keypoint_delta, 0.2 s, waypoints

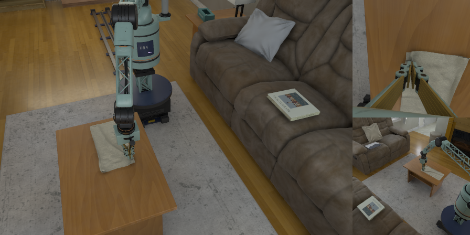R -249 1207 1030, -5 99 11, -93 0 -36, 1. Base. Camera 1688, 1 67 75, 100 -1 0

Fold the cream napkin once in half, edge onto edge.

R500498500518500507482500493 B500500500
